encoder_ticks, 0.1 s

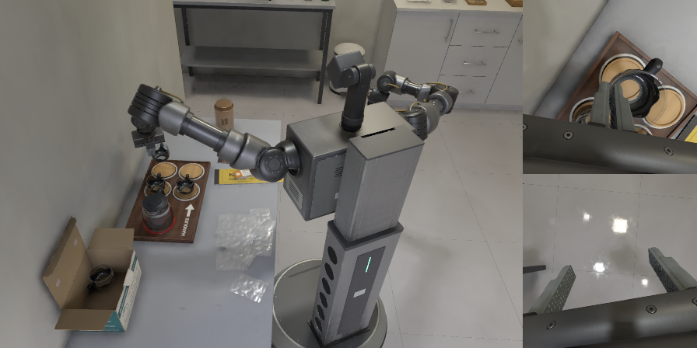R joints 64 62 -68 103 -76 -35 -49, 552 -474 3, 41 -19 -89, -17 -98 13, 96. L joints -38 129 8 96 -38 19 -55, 530 554 128, 25 -1 -97, -4 -100 0, 4. Torso joints 607. Base. Camera -802 650 1175, 68 -29 -67, -38 -92 1
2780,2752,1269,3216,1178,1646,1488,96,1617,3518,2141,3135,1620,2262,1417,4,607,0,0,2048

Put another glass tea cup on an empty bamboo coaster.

2779,2753,1269,3218,1179,1647,1488,96,1557,3514,2154,3115,1665,2247,1384,0,607,0,0,2048
